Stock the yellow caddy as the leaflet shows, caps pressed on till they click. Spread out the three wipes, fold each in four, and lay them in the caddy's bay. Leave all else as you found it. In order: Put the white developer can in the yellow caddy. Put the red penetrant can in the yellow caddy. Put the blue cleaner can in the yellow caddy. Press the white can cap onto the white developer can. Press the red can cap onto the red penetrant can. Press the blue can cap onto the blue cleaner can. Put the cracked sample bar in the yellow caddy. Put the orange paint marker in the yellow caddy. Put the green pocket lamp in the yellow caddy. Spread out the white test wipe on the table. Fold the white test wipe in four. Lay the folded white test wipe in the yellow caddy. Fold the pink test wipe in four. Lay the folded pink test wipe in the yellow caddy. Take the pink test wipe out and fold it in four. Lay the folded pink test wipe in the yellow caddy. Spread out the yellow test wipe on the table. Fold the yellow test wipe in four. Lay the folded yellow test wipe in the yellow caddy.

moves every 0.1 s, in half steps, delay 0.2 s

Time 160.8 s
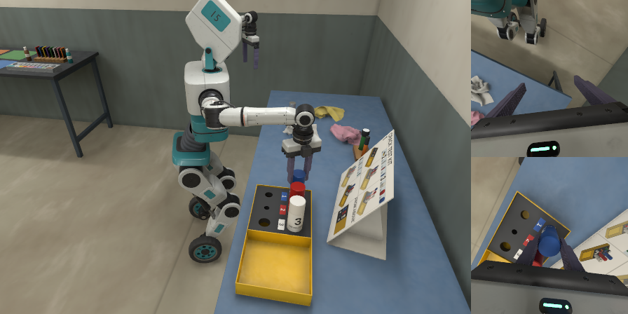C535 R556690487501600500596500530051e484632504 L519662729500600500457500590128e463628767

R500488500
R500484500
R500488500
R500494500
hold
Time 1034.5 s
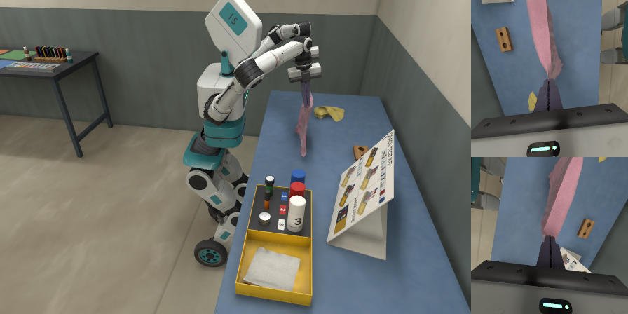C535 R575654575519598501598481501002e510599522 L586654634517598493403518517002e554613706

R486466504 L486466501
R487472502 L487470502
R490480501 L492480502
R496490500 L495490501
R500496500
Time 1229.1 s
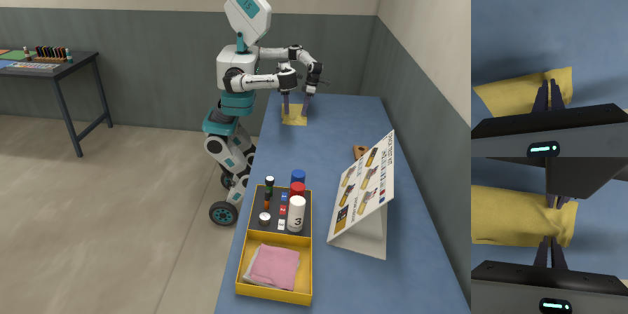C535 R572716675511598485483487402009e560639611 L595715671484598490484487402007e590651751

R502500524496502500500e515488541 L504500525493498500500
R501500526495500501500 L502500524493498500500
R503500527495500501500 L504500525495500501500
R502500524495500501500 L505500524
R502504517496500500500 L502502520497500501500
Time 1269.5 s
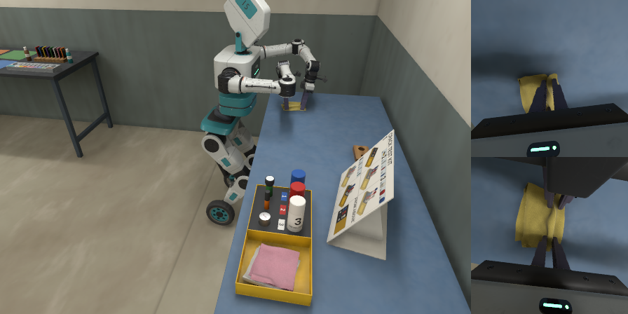C535 R576722704514599499497500400013e562657630 L599723703485599499496499400010e597650778

R500506507500500500494 L503508511503500499495
R500506507502500501494 L501508510
R500506507 L501508510
R499506506 L501508510
hold
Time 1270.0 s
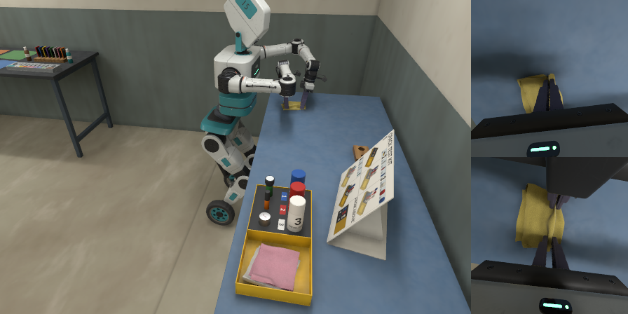C535 R576723706514599500496500400012e563658631 L599723705485599500496499400004e597650779

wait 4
R499504502 L501506503
R499500502 L501502503
R499494502 L501494505
R499486502 L501486505
R498480503 L501480503
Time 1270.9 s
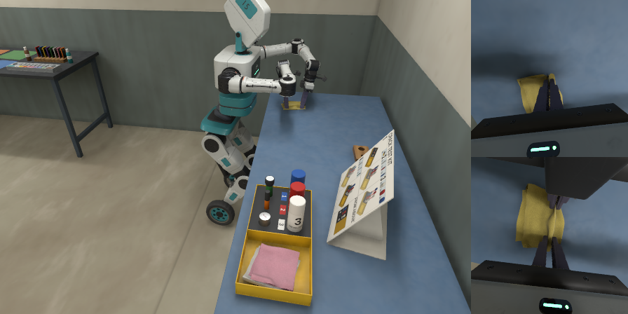C535 R576722707514599500496500400012e563657632 L599722706485599500496500400003e597649780

R500478504 L499478502
R501476503 L501476503
R500476504 L500476504
R500478504 L500476504
R500480504 L500480504
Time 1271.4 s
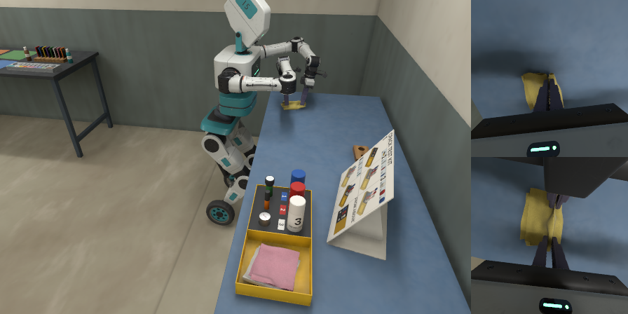C535 R576716708514599500497500400012e563654633 L599716707485599500496500400003e596647781

R501486503 L501486503
R501492503 L501492503
hold
hold
hold
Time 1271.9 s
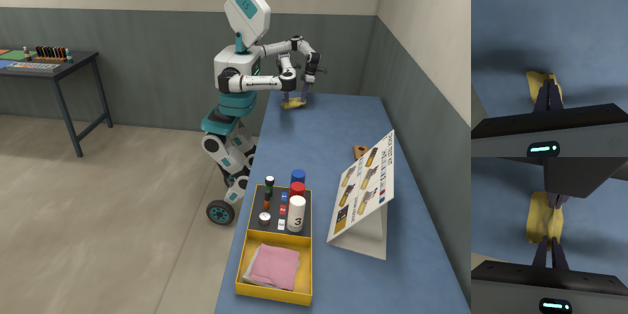C535 R576712709514599500497500400012e563652634 L599712708485599500496500400003e596645781

R501506498 L499506497
R499512497 L499512497
R500518496 L500518496
R500520496 L500522496
R500522496 L500522496
R500522496 L500520496
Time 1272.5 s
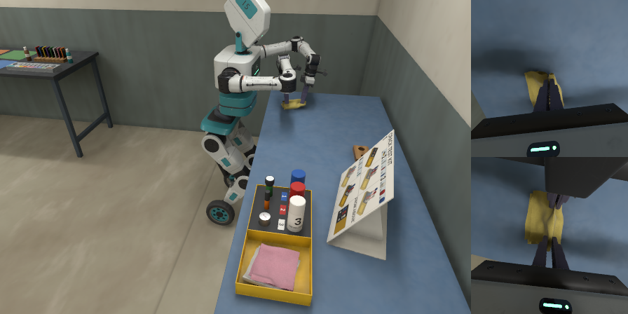C535 R576716708514599500497500400012e563654633 L599716707485599501496500400003e596647781

R500518496 L499518497
R499516497 L499516497
R499512497 L501512498
R499510497 L501510498
R500510500 L501510498
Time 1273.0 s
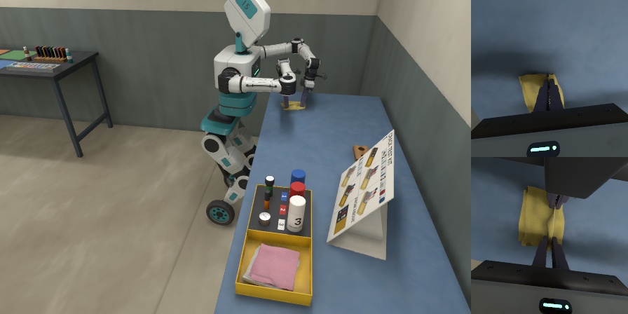C535 R576721707514599500497500400012e563656632 L599720706485599501496500400003e597649780

R500512500 L500512500
R500512500 L499512502
R500508500 L499512502
R500506500500508500500
R500506500500514500500
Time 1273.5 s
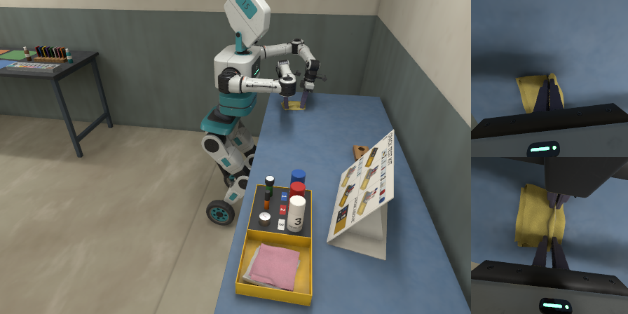C535 R576723707514599500497500400012e563657632 L599723706485599500496500400003e597650780

R500506500502518501500
R500506500502516501500
R499506497500504500500
R498506499498488499500
R500506500497478501500e500506500
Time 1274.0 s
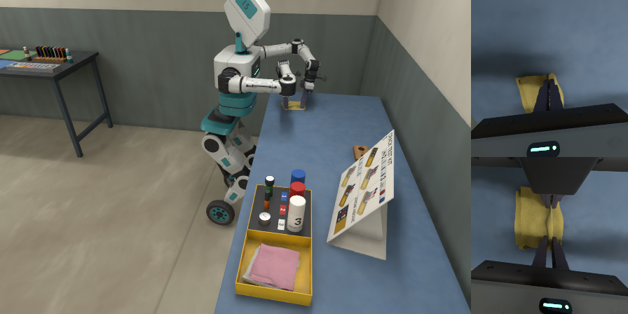C535 R576723707514599499486502401012e563658632 L599723706485599500496500400003e597650780

R501506498496474502500
R499506497495474501500
R499506497496476500500
R498506499497492501500
R499506497499508502500
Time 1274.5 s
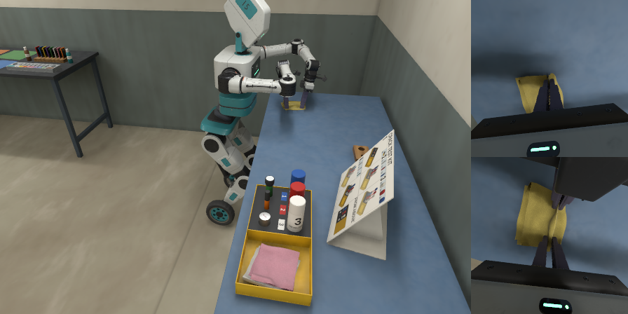C535 R576723707514599500508499400012e563658632 L599723706485599500496500400003e597650780

R499506497502516501500
R498506499502516501500
R500506500500510500500
hold
R501506498500502500500
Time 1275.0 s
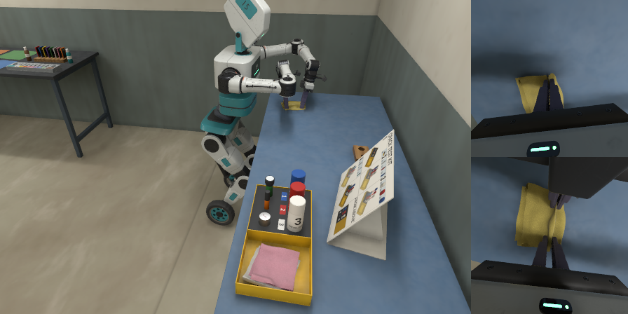C535 R576723707514599500498500400012e563658632 L599723706485599500496500400003e597650780

hold
R500506500502500501510
R500504500510500499503
R500502500521500496507
R500500500528500496500
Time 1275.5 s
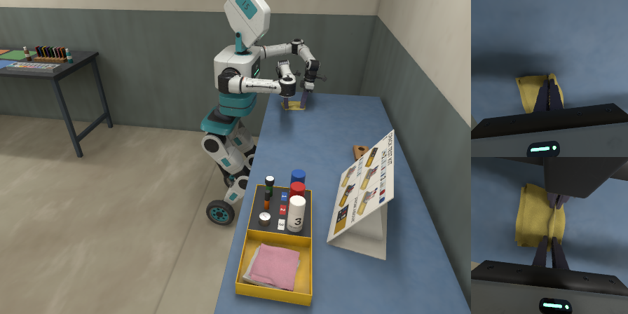C535 R576723707514599503497504400012e562659630 L599723706485599500496500400003e597650780

R500498500530500497508
R500500504521500496500
R500502507510500499510
R500504507502500501500
R500504507496500502500
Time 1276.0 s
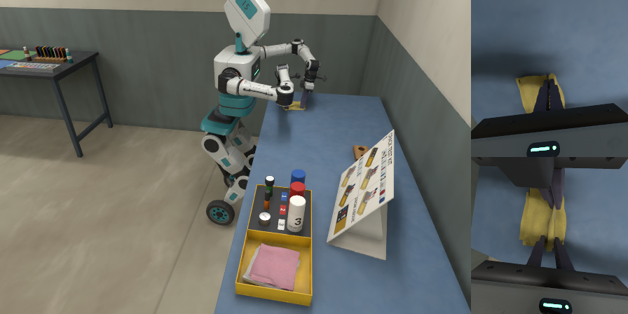C535 R576721708518596522497523403026e558663618 L599723706485599500496500400003e597650780

R500508504485500503500
R501510503475500504500
R501510503472500504500
R500510500474500505500
R500508500485500503500
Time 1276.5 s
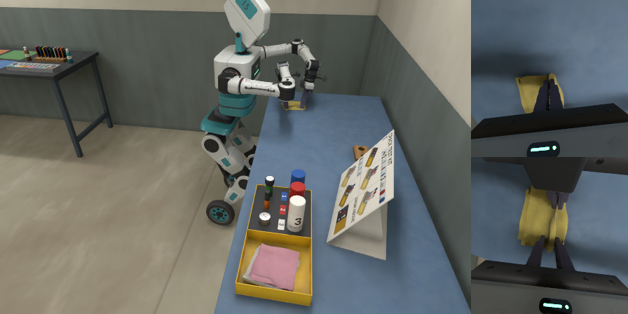C535 R576722709515599507497507400026e562659629 L599723706485599500496500400003e597650780

hold
hold
hold
R500506500499500502493
hold
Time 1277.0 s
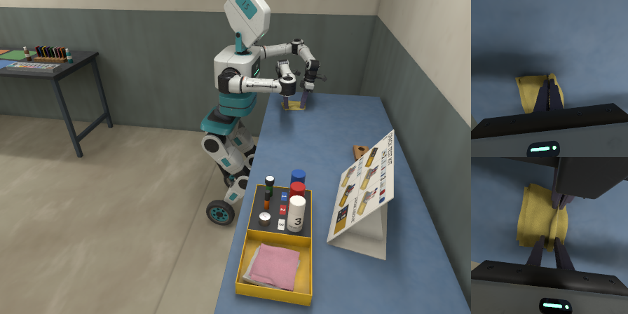C535 R576723709514599500497501400026e563658633 L599723706485599500496500400003e597650780

hold
hold
hold
hold
R500506500498500499493
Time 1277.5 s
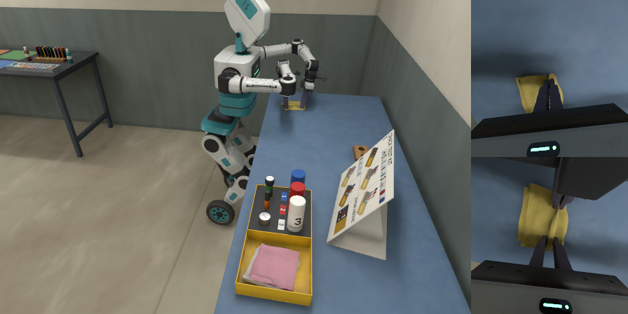C535 R576723709514599500497501400019e563658634 L599723706485599500496500400003e597650780

hold
R499506502499500502495
R500506504
R500506507500500500494
R500506507500500500494
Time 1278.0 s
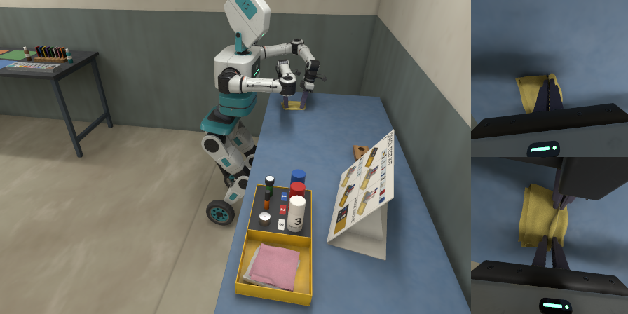C535 R576723709514599500497500400013e563658634 L599723706485599500496500400003e597650780

R500506507500500500494
R500506507
hold
hold
R499506502
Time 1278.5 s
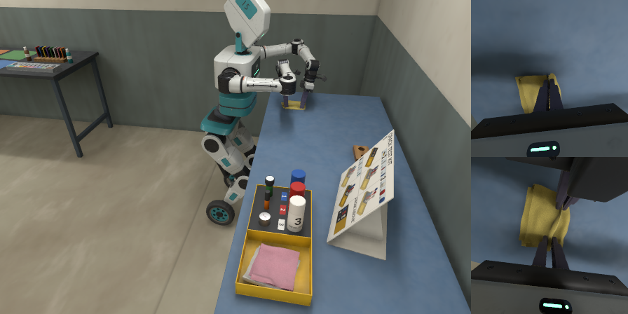C535 R576723711514599500497500400012e563658636 L599723706485599500496500400003e597650780

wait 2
R499506502500500500510 L500506500500500500506
R499506502500500500513 L500508500500500500512
hold
R498506499499500502519 L501506498501500503518
R500506496 L500506496
R500506493500500500507 L501506494500500500506
R500506493 L500506493
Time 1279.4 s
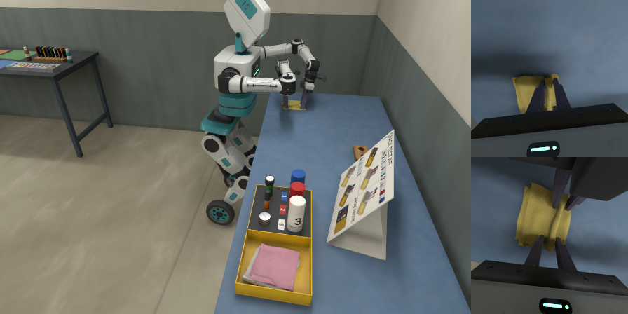C535 R576723711514599499497500400031e563657636 L599723705484599501496500400021e597650779

R500506493499500502506 L500506493500500500507
R499506490499500502500 L500506493
R499506490500500500507 L500506493500500500506
R499506490 L500506493
R501506491497500501506 L500504493499500502506
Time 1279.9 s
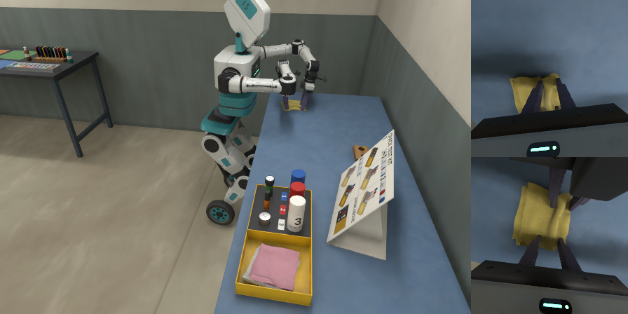C535 R576723709514599500497501400050e563658633 L599723704485599501496500400040e597650777

R501506491 L500504493
R501506491497500501507 L500504493500500500506
R500506488 L499506490
R500506488499500502506 L500504493500500500506
R500506488 L500504493
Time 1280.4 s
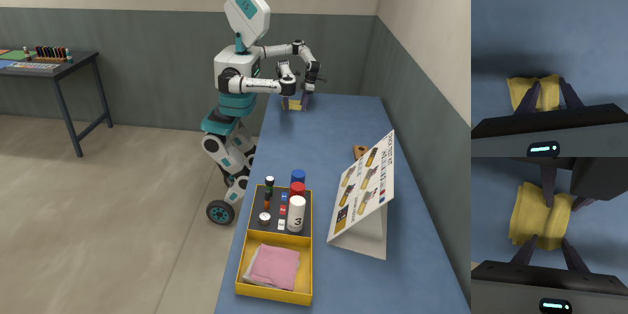C535 R576723707514599500497501400064e563658632 L599723702485599501497501400052e598650775

R501506491497500501506 L500504493499500502506
R501506491 L500504493e500496496
R499506490 L500504493
R500506488 L499504490
R500506488 L499504490
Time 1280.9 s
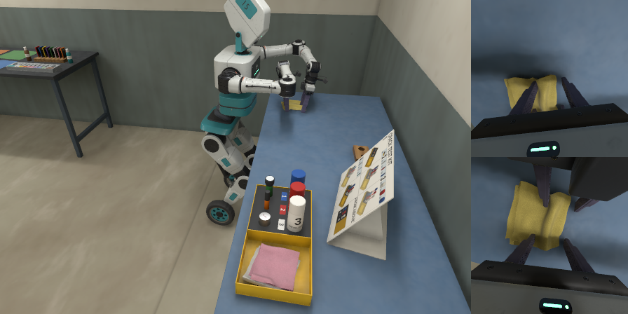C535 R576723705514599500497501400076e562658629 L599723700484599501497501400064e598650773

L500504493
R499506495
L499504497
R500506496
hold
hold
